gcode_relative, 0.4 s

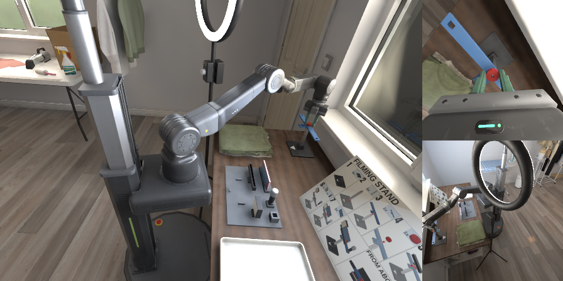R 794 232 188, 0 0 -100, 68 -73 0, 29. Base. Camera 32 -608 743, 19 79 -59, 98 -19 6

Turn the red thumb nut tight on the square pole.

G91 G1 X0.0 Y0.0 Z0.0 A-0.1 B0.0 C-2.5 S44.3
